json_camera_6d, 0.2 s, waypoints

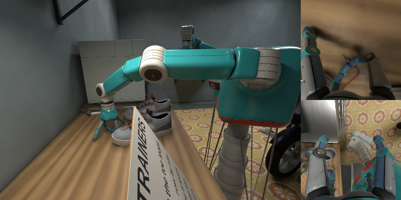R 232 -220 961, 2 96 29, 78 16 -61, 126, tips 0 -73 123, 73 0 123, 0 73 123, -73 0 123. L -197 158 726, 3 96 29, -84 -14 52, 0, tips 0 6 110, 94 0 110, 0 -7 110, -95 0 109. Base. Camera 364, -3 -95 -30
{"right": {"position": [0.232, -0.220, 0.961], "rotation": [0.627, -0.234, 0.743, 0.779, 0.165, -0.605], "gripper": 0.126, "thumb": [0.000, -0.073, 0.123], "index": [0.073, 0.000, 0.123], "middle": [0.000, 0.073, 0.123], "ring": [-0.073, 0.000, 0.123]}, "left": {"position": [-0.197, 0.158, 0.726], "rotation": [-0.539, 0.260, -0.801, -0.842, -0.137, 0.522], "gripper": 0.000, "thumb": [0.000, 0.006, 0.110], "index": [0.094, 0.000, 0.110], "middle": [0.000, -0.007, 0.110], "ring": [-0.095, 0.000, 0.109]}, "base": [0.000, 0.000, 0.000]}

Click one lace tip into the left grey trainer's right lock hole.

{"right": {"position": [0.232, -0.219, 0.961], "rotation": [0.627, -0.234, 0.743, 0.779, 0.164, -0.605], "gripper": 0.126, "thumb": [0.000, -0.072, 0.123], "index": [0.073, 0.000, 0.123], "middle": [0.000, 0.073, 0.123], "ring": [-0.073, 0.000, 0.123]}, "left": {"position": [-0.196, 0.157, 0.725], "rotation": [-0.539, 0.260, -0.801, -0.842, -0.135, 0.523], "gripper": 0.000, "thumb": [0.000, 0.003, 0.108], "index": [0.092, 0.000, 0.112], "middle": [0.000, -0.002, 0.107], "ring": [-0.092, 0.000, 0.112]}, "base": [0.000, 0.000, 0.000]}
